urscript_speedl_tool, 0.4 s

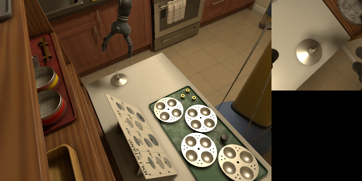R -191 670 829, -32 88 -36, -93 -22 29, 138, tips 0 -81 176, 15 79 178, -15 79 178. Camera 912, -9 79 61, 99 11 0

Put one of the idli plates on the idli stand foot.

speedl(in_tool([0.036, 0.002, 0.041, 0.21, -0.33, -0.36]), a=5)
rq_move(24)
set_thumb([0.000, 0.000, 0.000])
set_index([0.000, 0.000, 0.000])
set_middle([0.000, 0.000, 0.000])
